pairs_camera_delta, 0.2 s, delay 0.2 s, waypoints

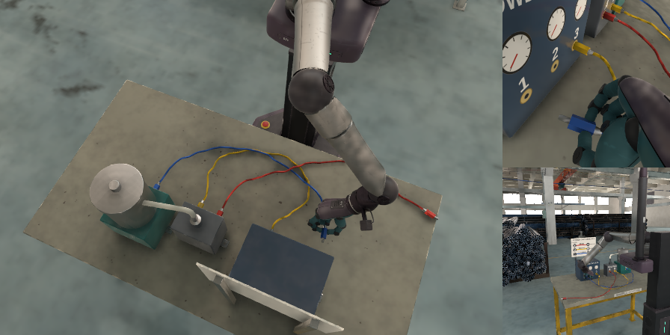R 216 195 1166, -8 74 67, -96 -24 15, 4, tips 17 34 106, 19 59 106, 7 45 62, -10 44 56, -22 42 51. Base. Camera 1209, -3 -41 -91

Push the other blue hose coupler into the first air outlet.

position x=-20 y=+41 z=-3 rotation rx=+0.5 ry=+3.0 rz=+8.4 grip=-4 thumb thumb_x=+2 thumb_y=+12 thumb_z=-6 index index_x=+1 index_y=-9 index_z=-5 middle middle_x=+0 middle_y=+0 middle_z=-1 ring ring_x=+0 ring_y=+0 ring_z=+0 little little_x=+1 little_y=-1 little_z=+0 | base forward=+0 left=+0 turn_left=+0.0
